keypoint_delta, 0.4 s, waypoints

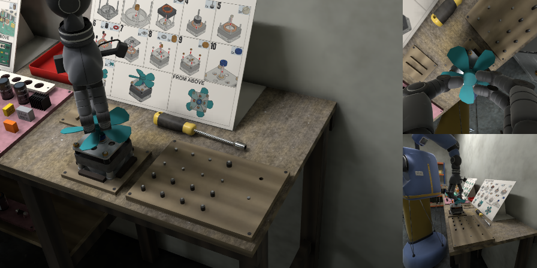R -257 659 906, -1 100 -1, 25 -1 -97, 20, tips 0 -24 159, 15 20 161, -15 18 160. Camera 766, -5 62 79, 100 7 0

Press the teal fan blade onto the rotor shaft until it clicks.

R499504499504500486497500515t500508495i500493497m500495497
